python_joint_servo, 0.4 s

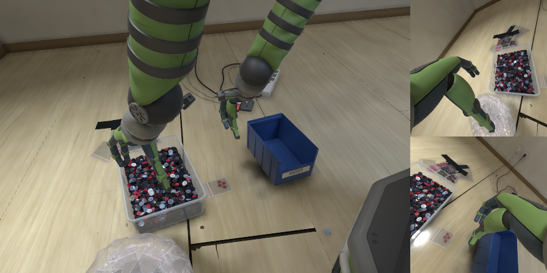R joints -13 75 -6 86 81 -35 -50, 703 -100 219, -5 2 -100, 86 -50 -5, 45, tips 15 11 146, 23 70 144, 6 70 144. L joints -9 56 -20 102 4 -14 -8, 700 240 314, 0 0 -100, -100 0 0, 118, tips 15 27 141, 23 -110 144, 6 -110 144. Torso joints 40. Camera 313 472 738, 52 -59 -62, -78 -63 -6
right.servo_j([-0.233, 1.302, -0.108, 1.492, 1.417, -0.607, -0.870])
right.gripper.move(0.045)
right.move_thumb(0.015, 0.011, 0.146)
right.move_index(0.023, 0.070, 0.144)
right.move_middle(0.006, 0.070, 0.144)
left.servo_j([-0.152, 0.975, -0.354, 1.773, 0.072, -0.242, -0.146])
left.gripper.move(0.118)
left.move_thumb(0.015, 0.027, 0.141)
left.move_index(0.023, -0.110, 0.144)
left.move_middle(0.006, -0.110, 0.144)
torso.move(0.040)

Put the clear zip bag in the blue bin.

right.servo_j([-0.232, 1.540, -0.066, 1.217, 1.529, -0.676, -0.923])
right.gripper.move(0.044)
right.move_thumb(0.015, 0.010, 0.146)
